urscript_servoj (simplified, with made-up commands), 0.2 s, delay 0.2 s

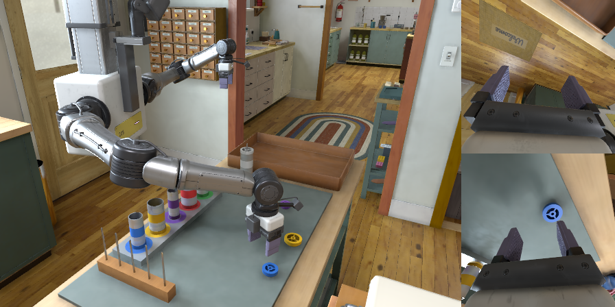R joints 91 41 -105 62 -82 78 -28, 652 -379 914, 0 1 -100, 74 -68 0, 62. L joints -8 89 35 113 100 -115 24, 345 517 1135, 0 0 -100, 0 -100 0, 94. Torso joints 459. Base. Camera 729 -1152 1513, -19 90 -40, 98 21 0
right: servoj([1.5858, 0.7173, -1.8336, 1.0770, -1.4331, 1.3541, -0.4870])
right: rq_move(87)
left: servoj([-0.1386, 1.5514, 0.6132, 1.9646, 1.7464, -2.0149, 0.4253])
left: rq_move(0)
set_torso([0.459])
set_base([0.000, 0.000, 0.0000])

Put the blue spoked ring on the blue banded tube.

right: servoj([1.5069, 0.6242, -1.8173, 0.8305, -1.4169, 1.3225, -0.6363])
set_base([0.000, 0.000, -0.0002])
